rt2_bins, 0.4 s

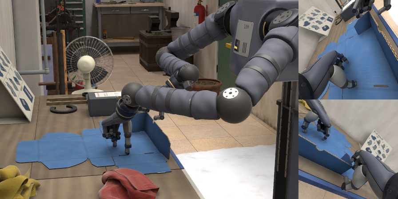R 424 -120 871, 30 -4 -95, 95 -10 30, 31, tips 16 15 108, 16 79 108, 6 44 74, -10 40 66, -22 39 60. L 551 55 837, 1 0 -100, -35 94 -1, 43, tips 16 -6 124, 15 -84 125, 6 -43 73, -9 -41 64, -21 -40 58. Base. Camera 817 1547 1372, -23 -94 -24, -97 24 0

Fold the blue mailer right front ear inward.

0 129 131 129 127 128 130 174 128 129 127 128 128 127 128 128 128 128 128 128 128 128 128 128 128 128 128 128 128 126 128 128 128 128 128 128 128 128 128 128 128 128 128 128 128 128 128 128
